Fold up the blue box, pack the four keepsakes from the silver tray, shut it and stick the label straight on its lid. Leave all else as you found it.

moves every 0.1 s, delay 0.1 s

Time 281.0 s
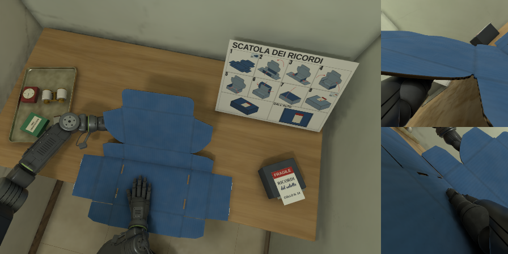C570 R446763270498591540496460591027t547587562i523622580m503631583r485623580l466604570e485732165 L434741332553585506416553490023t544411562i522379581m503371586r485378582l466397572e353707267

Rm502490510r501493508l500500501 L494504452499508515500t506502500
Rm502490510l500499501 L494517456499507512500t507503500
Rm502490510r501493507 L496526461500506508500t507503501
Rl500500499 L497528465
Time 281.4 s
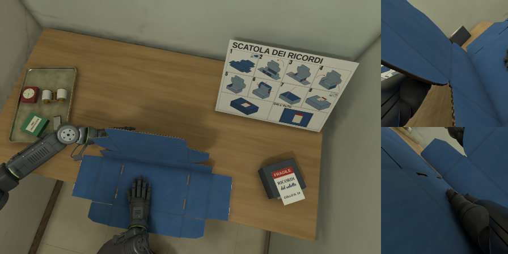C570 R446763270498591541496459591026t546587563i523621581m504630584r485622581l466603572e484731165 L432742316537593501407537497023t545411561i522379581m503371586r485378582l466397572e342702266

Ri501493507m502490510 L497526466
L496523470500501499500t506504502
Ri501493507m502490510l500501498 L497520476500501498500t506504502
Rr501493507l500501498 L498514486t506504502
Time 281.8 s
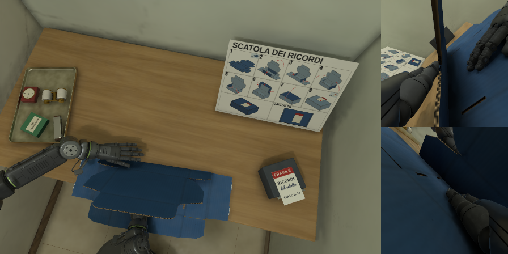C570 R446763270498591541496459591026t546587563i523621581m504629585r485622581l467603573e484731165 L431751305535594499406535500024t546412561i522380581m503371586r485378582l466397572e337704262

Rt500500499l500501498
Ri500493507m502490510l500501497 Lt510505503
Rl500501497 Lt511506504
Rt501500500m501490511r501493507l500501497
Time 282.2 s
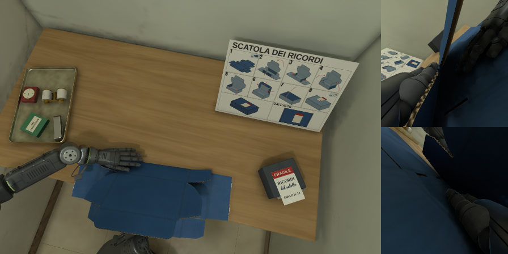C570 R446763270498591541496459591025t546587563i523620581m504629585r485622582l467603573e484731165 L430753302537593498407537499022t542410560i522380581m503371586r485378582l466397572e336705260

Rl500501497 L501503500t513507504
Ri500493508l500501496 L502495508503501502500
Rm502486513l500502495 L503485518503501503500t513508505
Rr501493508l500501498 L504480527t513508504
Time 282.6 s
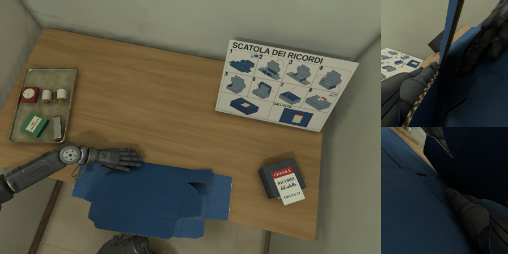C570 R446763270498591541496459591025t547587562i523621581m504629585r485622582l467603572e484732165 L430753302536593497407536499022t543410560i522380581m503371586r485378582l466397572e337705260

Rl500500501 L504478532502500501500t509507504
Ri500492508m501488511l500500501 L503479528502499499500
Ri500492508m501489510r501494506l500499502 L502478522501497498500t505504501
Rm501489509 L501480519501497497500t503503501
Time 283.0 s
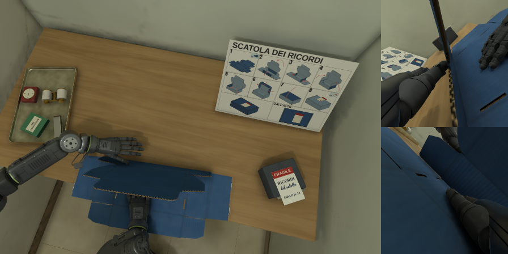C570 R446762270498591541496459591025t547587562i523620582m504629586r485621583l467604570e484732165 L431747312535594499406535500030t554418566i522380581m503371586r485378582l466397572e341703265

Rm501490509 L501483519501496496500t501501500
Ri500492507l500499501 L503488521501497494500t500500499
L505492523501496492500t499498498
Ri500493506 L505497524501497491500t498497498
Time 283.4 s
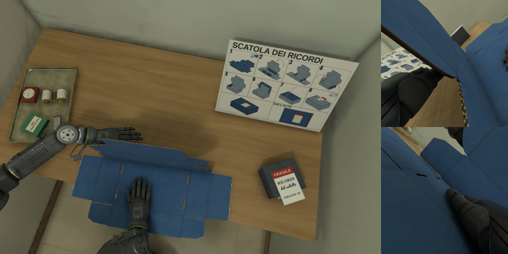C570 R446762270498591541496459591025t547587562i522620582m504629586r485621582l467604571e484732165 L432741319539592501408539497031t555420566i522379581m503371586r485378582l466397572e343702266

L505499525501496491500t497496498e518506503
L503503525501496491500t497497498
L502504523501496492500t493496498
L501504516501497494500
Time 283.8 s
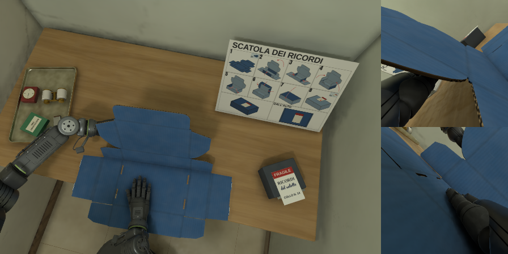C570 R446762270498591541496459591025t547587562i522620581m504629585r485622582l467603572e484732165 L434740328549587503413549493028t553416563i522380581m503371586r485378582l466397572e350705267

Rm501489510 Lt496498500
Ri500493507 Lt497499500
Rm501489511r500494506 Lt499499500
hold
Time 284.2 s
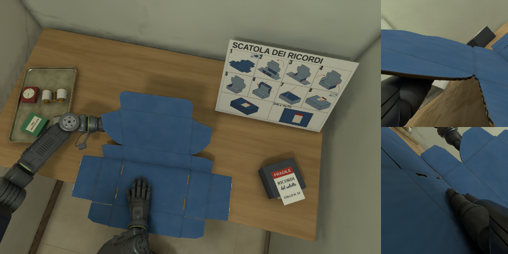C570 R446762270498591541496459591025t547587562i522620581m504629585r485622582l467603572e484732165 L434741332553584505416554492025t547413563i522380581m503371586r485378582l466397572e353706268

Ri500493508
Rr501494506
hold
Lt501500500
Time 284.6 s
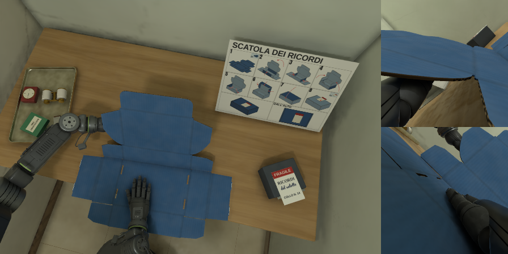C570 R446762270498591541495459591025t547587562i522621581m503629585r485622582l467603572e484732165 L434741332553585505416553492024t546412563i522380581m503371586r485378582l466397572e353706268

Ri501493507 L501501500
Ri501494507 Lt502501500
Lt501500500
Ri501494506 L500499499
Ri500493507m502488511
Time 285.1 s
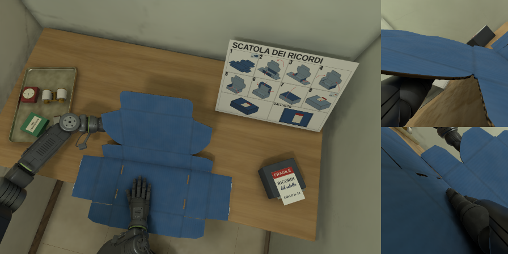C570 R446763270498591541495459591025t547587562i523621581m504629585r485622582l467603572e485732165 L434741332553585505416553492025t548413562i522380581m503371586r485378582l466397572e354706268

Lt499500500
Le507509495
Ri501494506 Le513516491
Ri501494505 Le519520488
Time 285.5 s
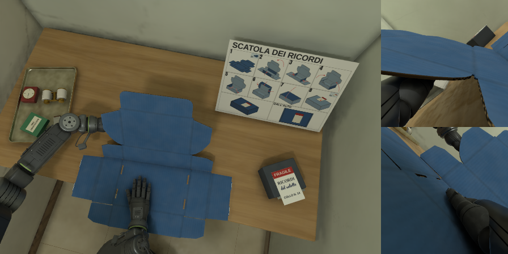C570 R446762270498591541495459591024t547587562i522620582m504628586r485621582l467603572e485732165 L434741332553585506416553492025t547413562i522380581m503371586r485378582l466397572e354707267

Ri501494505r501495505 Le521519488
Ri501494504 Le523518489
Ri501495504m502490510 Le519513491
Ri501496503
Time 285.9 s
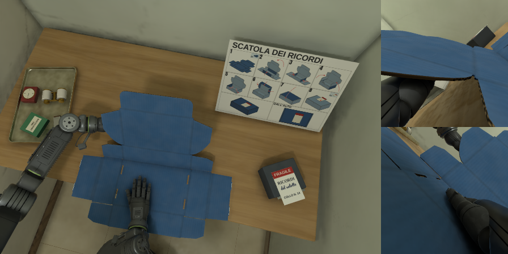C570 R446762270498591541496459591025t547587562i523620582m504629586r485621582l467603572e485732165 L434741332553584505416554492025t546413562i522379581m503371586r485378582l466397572e361714263

Ri500495504
Ri500494504
hold
Rm501488511
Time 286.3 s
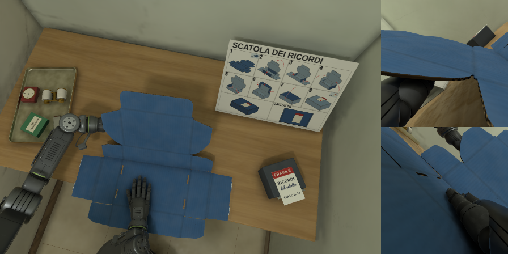C570 R446763270498591541496459591025t547587562i523620580m504630585r485622581l467603571e484732165 L434741332553585505416553492025t546413562i522380581m503371586r485378582l466397572e363715262

R500507498i500495505 L498500500
R500497496i500495506 L483500503
R501484493m501488512 L465500506
R505473490495501500500r501495506 L451499509
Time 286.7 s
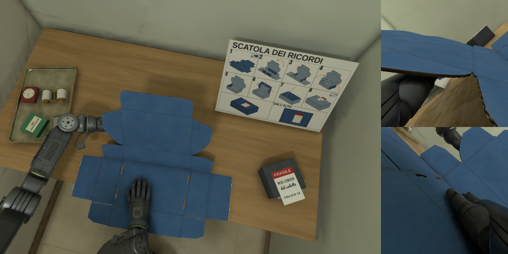C570 R446762270498592540496460592023t547587562i523618582m504627587r486620583l467603571e485731165 L431741332553585505416553492025t546413562i522380581m503371586r485378582l466397572e363715262

R510467488496502500500i500498503r500498502 L445499509499499501500
R520470487496503500500i500502499m500501499r499504496e521490499 L443496506499497504500
R528476487496504501500i500503498m499509491r499505495e524490496 L442494503498495509500e459487497
R534482487496506501500i500503497m499510490e524489493 L446492497497493514500e451485493
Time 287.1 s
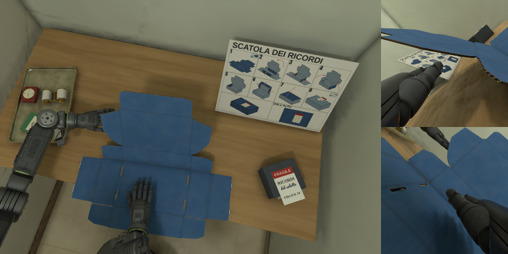C570 R450752266499593536498464593018t547587563i523616585m505620595r485619585l467603571e489730165 L412741335551586506415551489025t546413562i522380581m503371586r485378582l466397572e354713262

R535485488496506501500i500503497 L452490492496490517500
R536486487496506500500r500501499 L458489487496489519500
R536486488496506500500i500502498r500500499 L462488484496488519500
R537487487496506500500 L463489473496488517500
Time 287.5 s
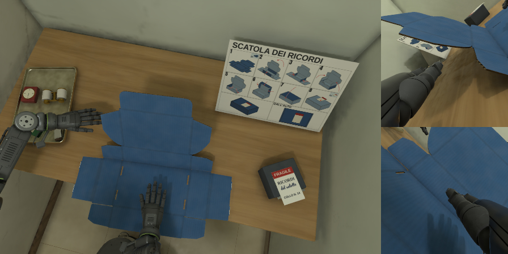C570 R462746262500595531505469595024t547587562i523620582m504628586r485622582l467603571e498726162 L395738333532595507408533477025t546413562i522380581m503371586r485378582l466397572e337708258

R537487488496507500500 L465489461497488512500
R537487487496507500500 L472490447499490505500
R536486488496506500500 L481492438501492498500
R536486488496506500500 L494494434502493494500
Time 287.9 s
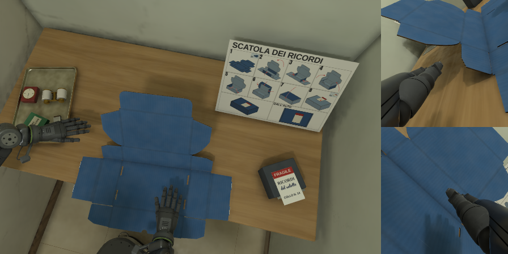C570 R475742258502596527512473596025t547587562i523620581m504628586r485622581l467603571e504722158 L383735320519598508409520463025t546413562i522379581m503371586r485378582l466397572e319702247

R537487488495506500500 L506494435502493493500
R537487488495507501500 L526494448502494495500
R537487488496507501500e519483491 L545494462500494497500
R536486488496506500500 L559494475499495499500e517515512
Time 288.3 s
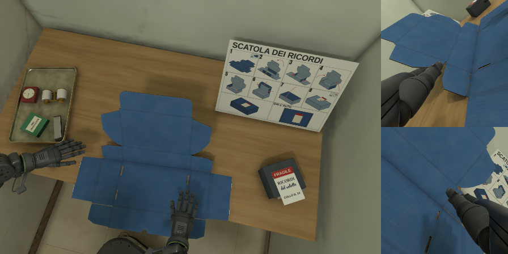C570 R488737254503598521520479596025t547587562i523620581m504628586r485622581l467603571e510718155 L387733299524596513414527457025t546413562i522380581m503371586r485378582l466397572e311705227

R535487489496506500500 L565494482499495500500e527520524
R525490491497504500500 L567494485499496501500e537526528
L567494486500496501500
R504498497 L567494486500496501500
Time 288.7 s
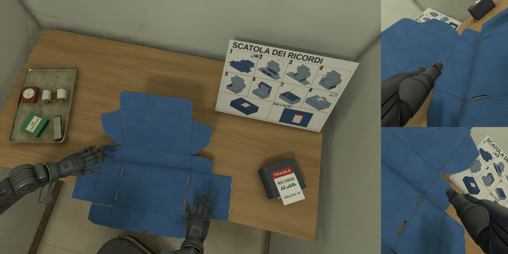C570 R499734251504598517526483595025t547587562i523620581m504628586r485622581l467603571e516712152 L409731293522597513417526451025t547413562i522379581m503371586r485378582l466397572e319711234

L567494487500495500500
L568494487499495500500
L566493487499496500500
L549494489500497500500e549513515
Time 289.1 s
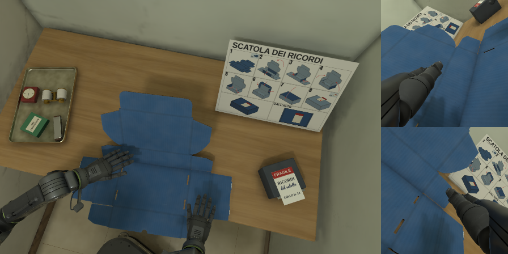C570 R499733251504599517526483595025t547587562i523620581m504628586r485622581l467603571e516711152 L432730289520597513419524446025t547413562i522379581m503371586r485378582l466397572e338722242

hold
L508499497
hold
L500500500
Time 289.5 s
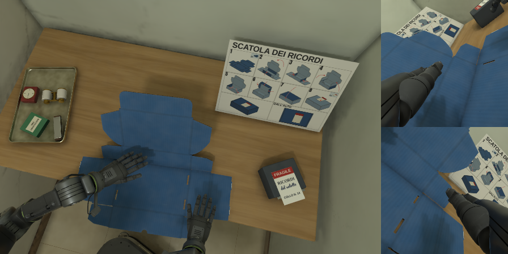C570 R499733251504599517526483595025t547587562i523620581m504628586r485622581l467603571e517711152 L441729287520597514421524444025t547413562i522379581m503371586r485378582l466397572e350725246

hold
hold
Lt502501500i500501501
Lt515514508i499507508m500504504r500501501
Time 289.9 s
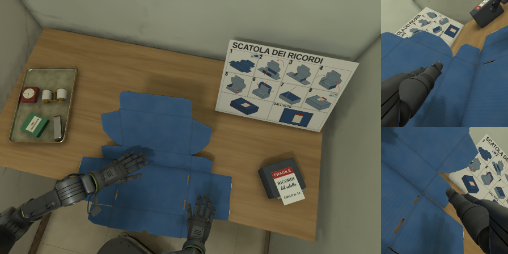C570 R499733251504599517526483595025t547587562i523620581m504628586r485622581l467603571e517711152 L442729288520597514420524444025t547413562i522380581m503371586r485378582l466397572e351725246

Lt519537524i497514514m500515513r501508508l501502502
Lt503562536i496526519m500527516r502513511l505507507
Lt468576535i497520514m500529514r504527517l508512512
Lt453561521i498517509m500522508r503519511l508512511
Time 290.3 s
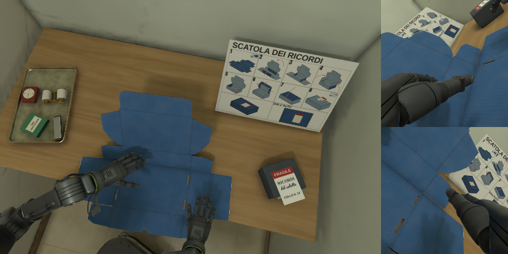C570 R499733251504599517526483595025t547587562i523620581m504628586r485622581l467603571e517711152 L442729288520597514420524445049t562458592i519399598m503392601r487389591l469401576e351725246

Lt459536506m500513503r502514507
Lt478519498m500507501r501508503
Lr500505502
Rt502499501i499499502 Lt496505498
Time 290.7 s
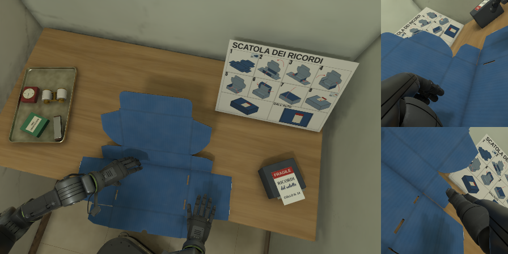C570 R499733251504599517526483595025t547587562i523620581m504628586r485622581l467603571e517711152 L442729288520597514420524444081t515507604i518410604m503410605r490408602l475412585e351725246

Rt514486508i498493508m500496504r500499502 Ll501501501
Rt518462524i497485515m500485512r501492508l501498503
Rt503439536i496478518m500473516r503485513l504495507 Ll501500500
Rt468424535i497478514m499471513r504473517l507489511
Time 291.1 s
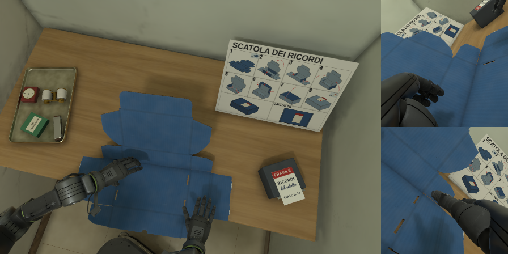C570 R499733251504599517526483595036t563566576i521611592m504619594r486617587l467602573e517711152 L442729288520597514420524444081t513510603i518410604m503410605r489410602l476413586e351725246

Rt450435520i498483509m499479508l508489510
Rm500487503r502484507
Rt479481498l503495503
Rt492493498l501497502
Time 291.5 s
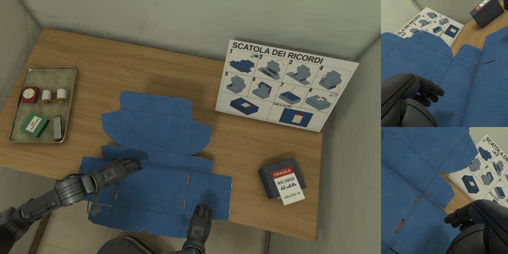C570 R499733251504599517526483595081t518494605i518588605m503592605r489592601l475591584e517711152 L442729288520597514420524444081t513510603i518410604m503410605r489410602l477413586e351725246

hold
Rl501498502 B499499502
Rl501499501 B497497512
B494492529
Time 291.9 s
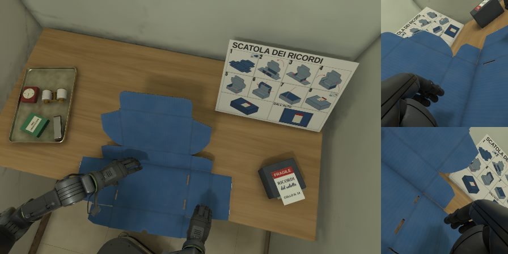C570 R499733251504599517525483595081t513490603i518588605m504590605r490590602l476588586e517711152 L441729288520597514421524444081t513510603i518410604m503410605r489410602l477413586e351725246

Rl500501500 B490488546
B487484558
B485482566
B485481568
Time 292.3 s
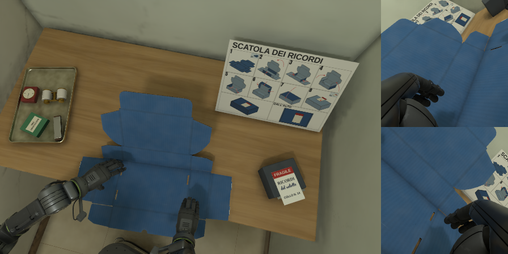C570 R488733256502599517512483598081t513489603i518588605m504590605r490590602l477587586e519711159 L425729285518597516429524434081t513510603i518410604m503410605r489410602l477413586e343725233

B486483563
B488486552
B491490538
B495494520
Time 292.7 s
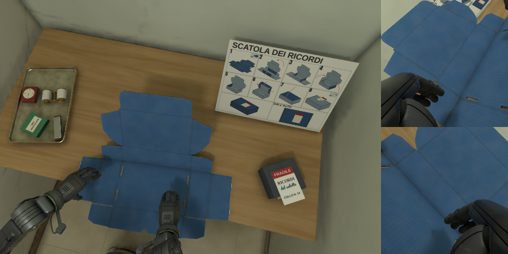C570 R474733261499599517495483598081t513489603i518588605m504590605r490590602l477587586e521711171 L407729278515597519441524423081t513510603i518410604m503410605r489410602l477413586e334725213

hold
hold
hold
hold
